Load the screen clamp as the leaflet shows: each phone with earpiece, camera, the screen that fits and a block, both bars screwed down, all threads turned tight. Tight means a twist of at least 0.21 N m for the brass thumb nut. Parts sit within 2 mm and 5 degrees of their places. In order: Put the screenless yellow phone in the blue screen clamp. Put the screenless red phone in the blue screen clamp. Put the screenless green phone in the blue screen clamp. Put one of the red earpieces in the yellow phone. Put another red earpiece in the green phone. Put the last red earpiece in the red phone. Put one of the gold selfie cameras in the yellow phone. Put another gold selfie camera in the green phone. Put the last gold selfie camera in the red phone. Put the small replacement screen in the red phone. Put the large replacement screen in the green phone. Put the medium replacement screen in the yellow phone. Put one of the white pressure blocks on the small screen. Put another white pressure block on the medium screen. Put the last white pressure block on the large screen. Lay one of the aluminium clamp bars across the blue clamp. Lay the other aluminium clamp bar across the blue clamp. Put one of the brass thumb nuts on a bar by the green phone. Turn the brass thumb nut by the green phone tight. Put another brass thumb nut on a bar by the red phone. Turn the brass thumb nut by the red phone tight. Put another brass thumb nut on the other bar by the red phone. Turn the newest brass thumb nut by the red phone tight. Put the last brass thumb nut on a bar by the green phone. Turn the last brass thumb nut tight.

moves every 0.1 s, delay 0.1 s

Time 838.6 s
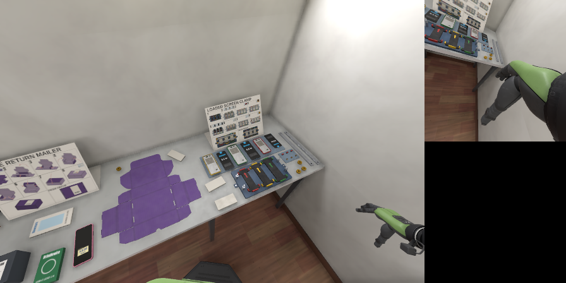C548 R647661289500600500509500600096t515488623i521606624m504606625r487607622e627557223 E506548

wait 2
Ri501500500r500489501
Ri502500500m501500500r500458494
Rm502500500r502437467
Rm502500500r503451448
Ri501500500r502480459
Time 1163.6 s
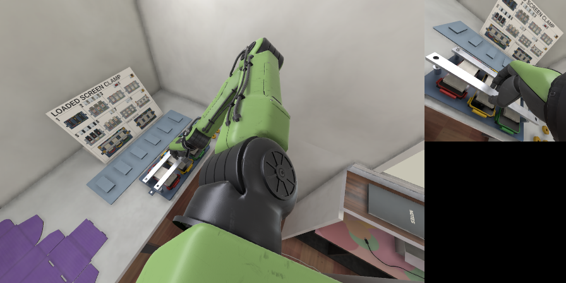C553 R464650342501600499414501551017t515531624i523563625m506563626r490543556e531549353 E432553

R499502500
hold
hold
R500501499
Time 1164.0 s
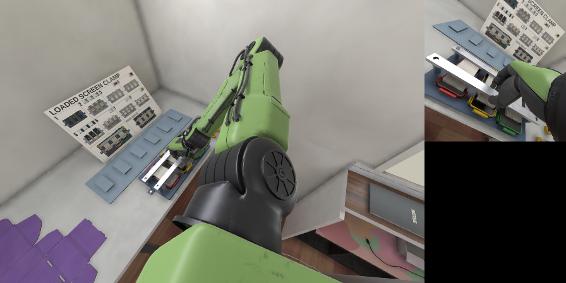C553 R464650342501600499414502551017t515531624i523563625m506563626r490543556e531549353 E432553

R500505499e500505500
R500509499e500509500
R500509500e499509500
Re499505500
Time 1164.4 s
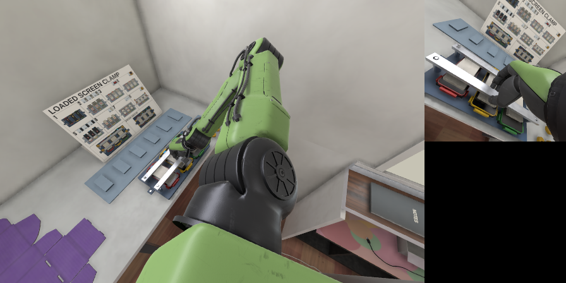C553 R464650342501600499414502551017t515531624i523563625m506563626r490543556e531549353 E432553

hold
hold
R499500500499500500500
R498500500499500499500
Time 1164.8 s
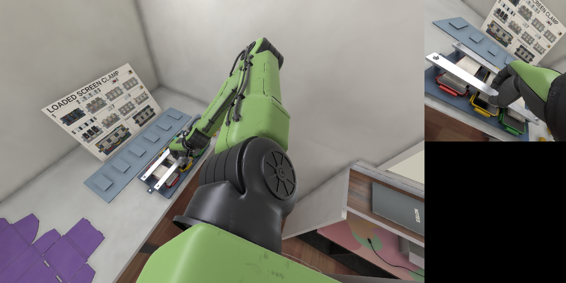C553 R464650342501600499414502552017t515531624i523563625m506563626r490543556e531549353 E432553

R498500499
R499500498
R502500498501500501500
R503499498501500502500
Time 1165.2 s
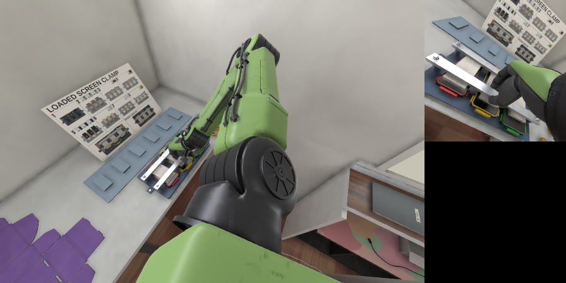C553 R464650342502600498414503552017t515531624i523563625m506563626r490543556e529547353 E432553

R502499500
hold
hold
R499500499500500499500
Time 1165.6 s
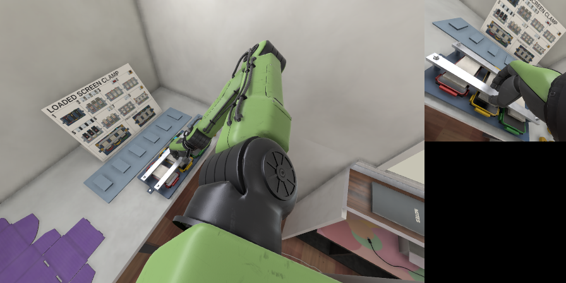C553 R464651342500600499414501552017t515531624i524563625m506563626r490543556e533550352 E432553

hold
hold
hold
Rt501512496i500494498m499493497
Rt500504499i500498499m500498499
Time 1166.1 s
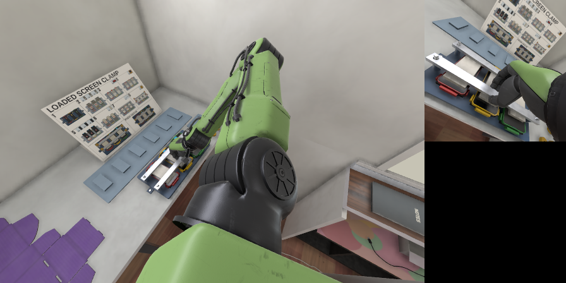C553 R464650342501600499414502552017t515531624i524563625m506563626r490543556e531549353 E432553

Rt500499500i500501500m500501500
Rt500498500i499502500m500502500
Rt500497500i500503500m500503500
Rt500496500i500504500m500504500
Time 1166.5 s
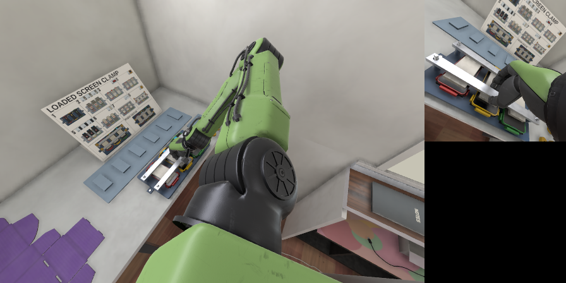C553 R464650342501600499414502552021t515529625i524565625m506565626r490543556e531549353 E432553

Rt500496500m500504500r500498504
Rr500497506
Rt500499500m500501499r500498508
Rm500500499
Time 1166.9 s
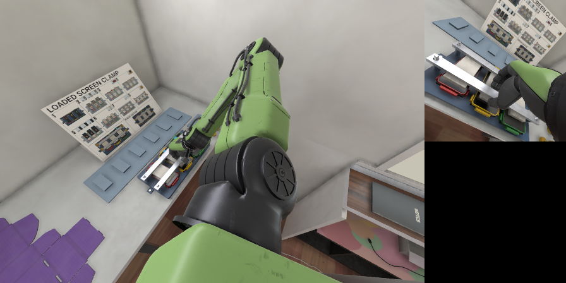C553 R464650342501600499414502552029t515525625i524569625m506569626r490541559e531549353 E432553

Rr500500504
hold
hold
hold
R500498500
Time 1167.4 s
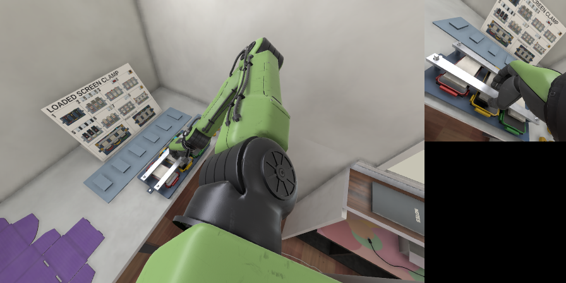C553 R464650342501600499414502552030t515524625i524569626m506569625r490540566e531549353 E432553

R500493500e500493500
R500486500e500486500
R500479500e499480500
R500472500e499476500
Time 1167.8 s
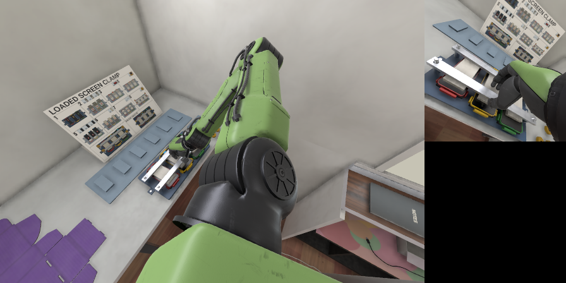C553 R464650342501600499414502552030t515524625i524569626m506569625r490540566e531550353 E432553

R500471500e499475500
R501472500e499476500
R502474500e500477500
R502474500e500477500
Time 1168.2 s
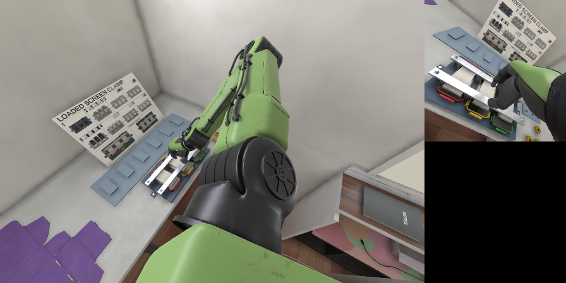C553 R464649341501600500415501552030t515524625i524569626m506569625r490540566e530549353 E432553

R501474501e500477500
R501474501e500477500
R501475501e500477500
R502478501e501478500
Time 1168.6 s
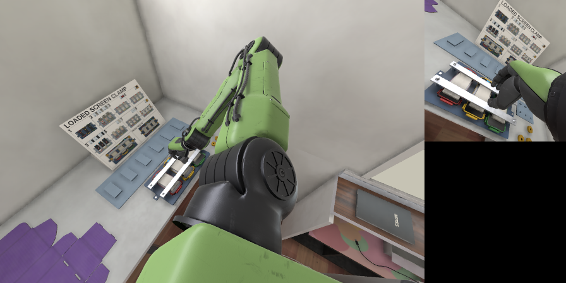C553 R463649341501600500415501552030t515524625i524569626m506569625r490540566e530549353 E432553

R502484501e502482499
R501492500
hold
hold
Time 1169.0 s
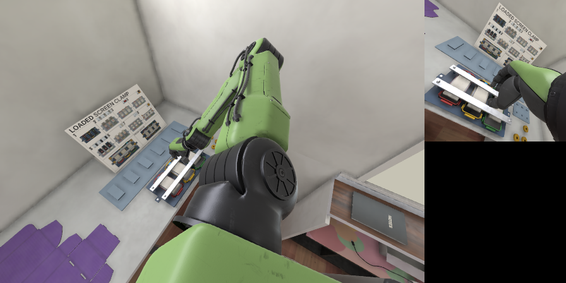C553 R464650342501600499414502552030t515524625i524569626m506569625r490540566e531549353 E432553

hold
hold
hold
Rt500496500i499506501m500496498
Rt500485502i497518502m499484487
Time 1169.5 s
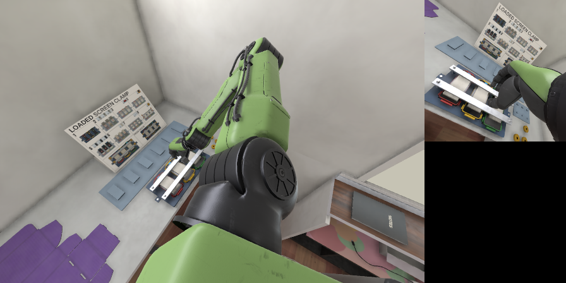C553 R464650342501600499414501552030t515524625i524569626m506569625r490540566e531549353 E432553

Rt500473501i495526501m499475467
Rt500471498i493526497m500482462
Rt500479496i494518496m501493468
Ri497510497m501498485
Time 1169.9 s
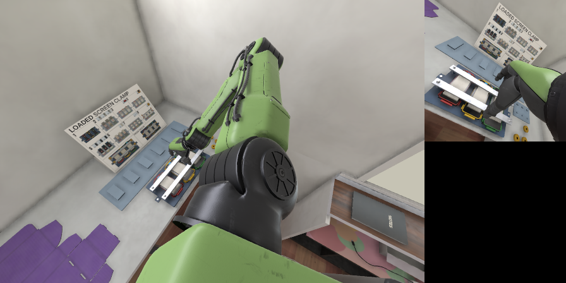C553 R464650342501600499414501552061t515495625i517599626m506544587r490540566e531549353 E432553

Rm500499493
Rm500500496
hold
R501502502t501512502i500495502
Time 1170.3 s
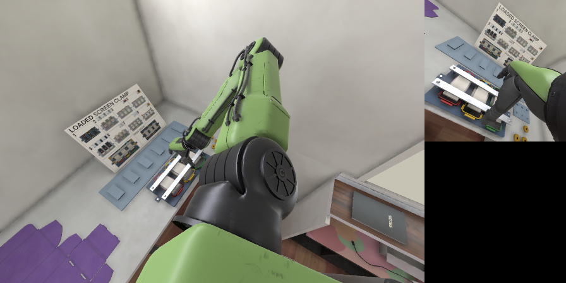C553 R464650342501600499414501552072t515488623i515606624m506543575r490540566e531549353 E432553

R504508511t501518502i500488502
R509514521499500499500t500516501
R514519531t500511500i500488500
R519521536t500512500i500490500
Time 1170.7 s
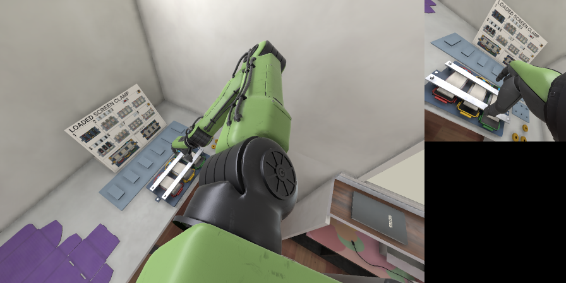C553 R466654347502600498414503551048t515505625i515594626m506544574r490540566e533550352 E432553

R522521538t500513500i500490500
R524519538t500505500i500489500
R526517539t500503500i500490500
R527515538501499500500t500502500i500495500
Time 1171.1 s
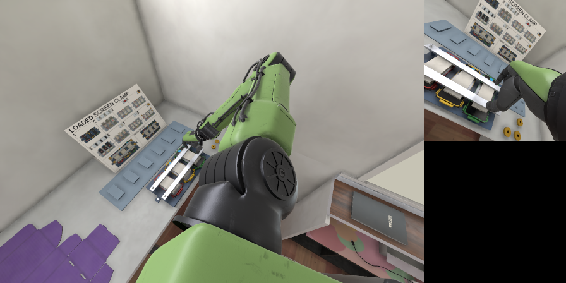C553 R475663363502600497414503551030t515517625i515579626m506544574r490540566e540556349 E432553

R529513537501499501500i500497500
R532512534i500495499
R537512531501501501500i500498500
R537511526
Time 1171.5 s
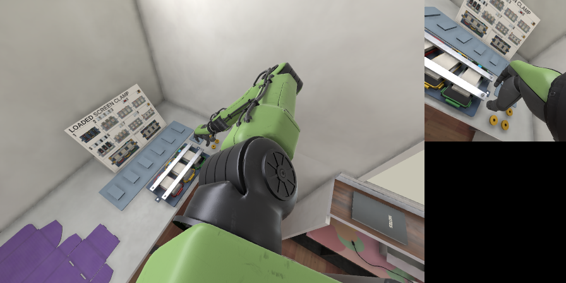C553 R488668378501600498414502550025t515519625i516573625m506544574r490540566e547561346 E432553

R532509519501501501500
R524507513
R516505508501501500500
R510502504
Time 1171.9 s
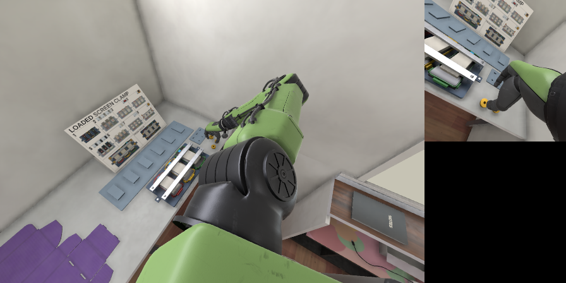C553 R500672386499600499414500551025t515519625i516574626m506544574r490540566e552566342 E432553

R504501501
hold
R500500500
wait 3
R500503500
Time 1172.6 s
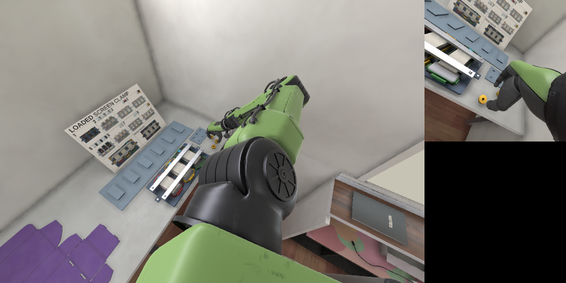C553 R502672386500600500415500552025t515519625i516574626m506544574r490540566e552567342 E432553

R500510500e500510500
R500518500e500519500
R500525500e502526498
R499529500e504530496
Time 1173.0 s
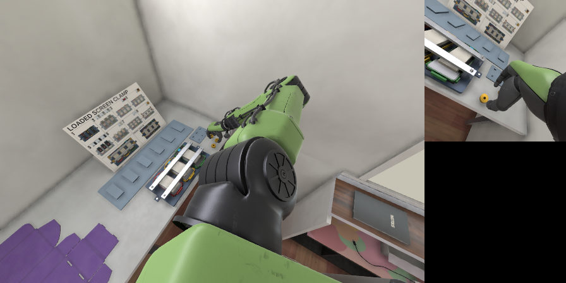C553 R502672386500600500415500552025t515519625i516574626m506544574r490540566e553567342 E432553

R499529501e503529496
R499526501e501526498
R499521501e498519502
R499514501e496511504
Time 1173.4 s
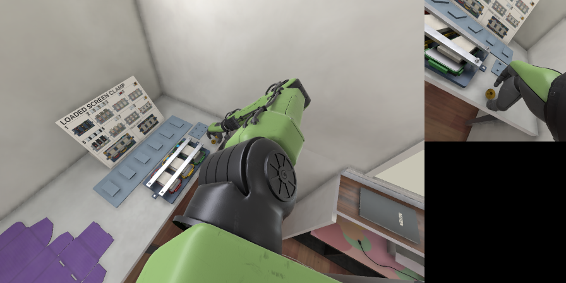C553 R502673386499600501415499552025t515519625i516574626m506544574r490540566e553568341 E432553

hold
hold
hold
hold
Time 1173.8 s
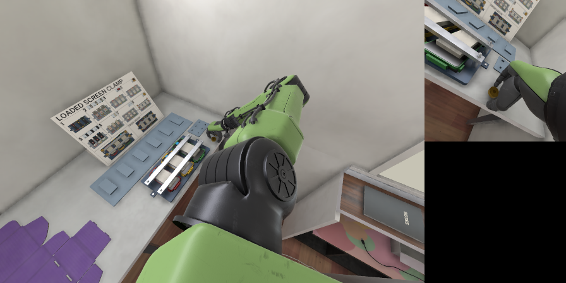C553 R502672387500600500415500552025t515519625i516574626m506544574r490540566e552567342 E432553

hold
Rt500509500i500494500
Rt500512500
Rt500505500i500494500
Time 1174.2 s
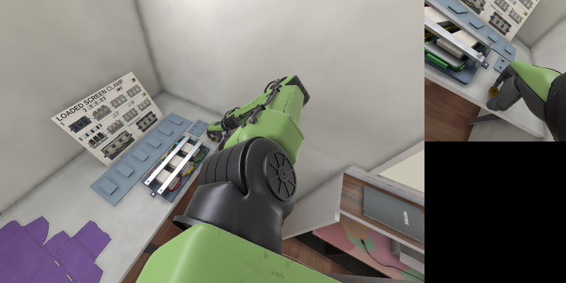C553 R502672386500600500415500552023t515521625i516573626m506544574r490540566e553567342 E432553

Rt500504500i500493500
Rt500503499i500495499
Rt500508498i500493498m500500498r500500498
Rt501511497i501491497m500500497r500500497
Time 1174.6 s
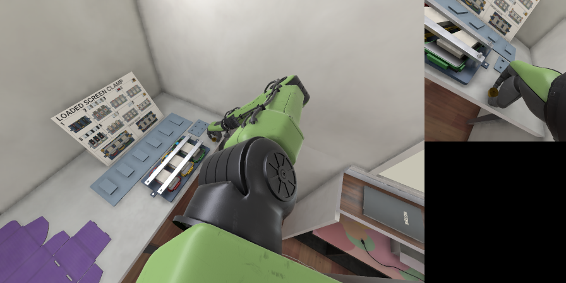C553 R502672387500600500415500552013t515527625i516567626m506544574r490540566e553567342 E432553

Rm500500497
Rt501510497i501490497m500500497r500500497
Rm500500497r500500497
Rm500500497
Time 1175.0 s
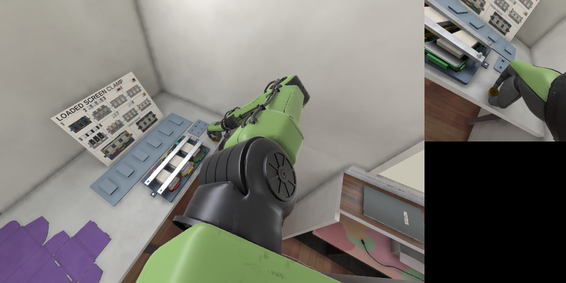C553 R502672386500600500415500552011t515529624i515566625m506544570r490540562e553567342 E432553

Rm500500497r500501497
hold
R499498500m500500497r500501497
R499492500e500493500
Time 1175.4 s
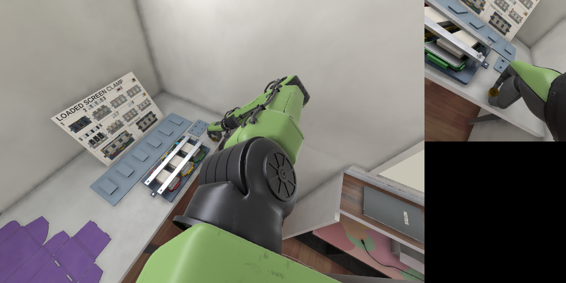C553 R502672386500600500415500552011t515529624i515566625m506544567r490541559e553567342 E432553

R500485499m500500497r500501498e500485500
R501477499e500478501
R501472499e497473503
R500469499m500501499r500501499e495470504
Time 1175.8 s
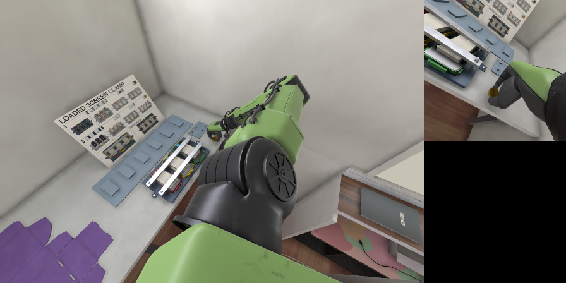C553 R502672386500600499415500552011t515529624i515566625m506544563r490542556e552567342 E432553

R500471499e497472503
R500473499e498475501
R501474498e500477500
R501474498e500476500
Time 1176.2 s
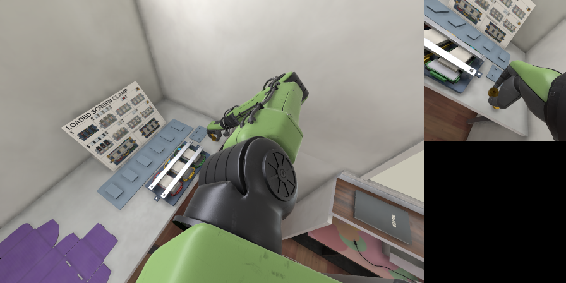C553 R502671387501600498414501551011t515529624i515566625m506545562r490543555e551565343 E432553

R501474498e500476500
R501475498e500477500
R501479498e504482497
R501487499e504489496
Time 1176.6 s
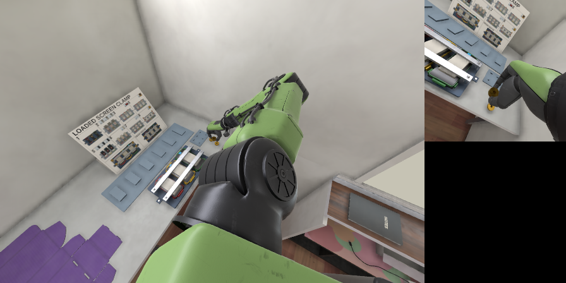C553 R502671387500600498414501552011t515529624i515566625m506545562r490543555e552566343 E432553

hold
R500500500
hold
hold
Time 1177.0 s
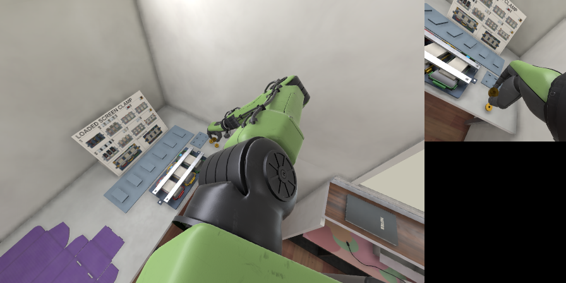C553 R502672387500600500415500552011t515529624i515566625m506545562r490543555e552567342 E432553

hold
R497501500501504501500
R494503502503508502500
R491505503504513503500
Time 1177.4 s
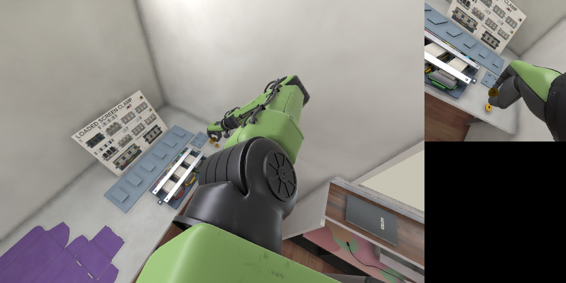C553 R502672387499600500415500553011t515529624i515566625m506545562r490543555e553567342 E432553

R489506504504516504500
R487506505504517505500
R487506504504517505500
R487506504504518504500
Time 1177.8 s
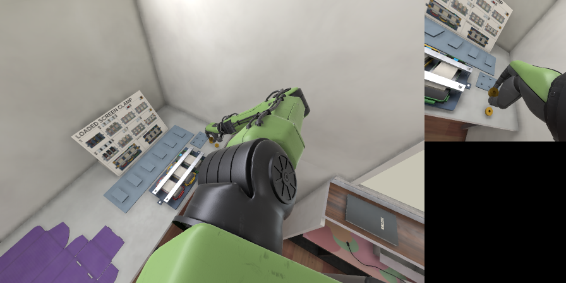C553 R497675388495600506429492570011t515529624i515566625m506545562r490543555e555575337 E432553

R487506503503518503500
R487505503502518503500
R487504503502518503500
R486503503501518503500
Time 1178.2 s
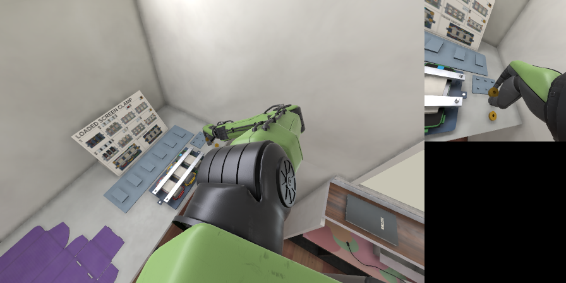C553 R492677390492599511449486585011t515529624i515566625m506545562r490543555e555585332 E432553

R486503502501517503500
R486503502500517502500
R486502501500518502500
R485500500499518501500
